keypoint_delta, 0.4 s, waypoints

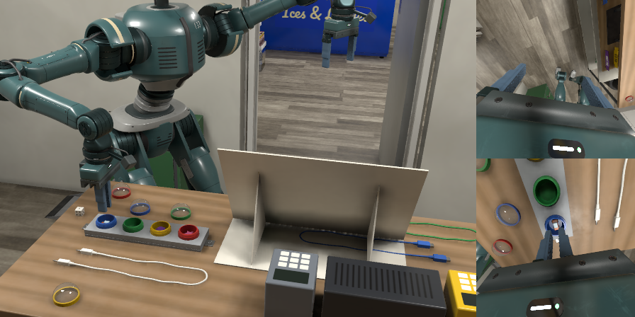R -315 639 1065, -1 100 0, -21 0 -98, 13. L 302 397 1506, 0 100 0, -73 0 -69, 110. Base. Camera 1492, 0 43 90, 100 -1 0

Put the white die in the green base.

R415515571499500518499500483 L500500500 B500500500
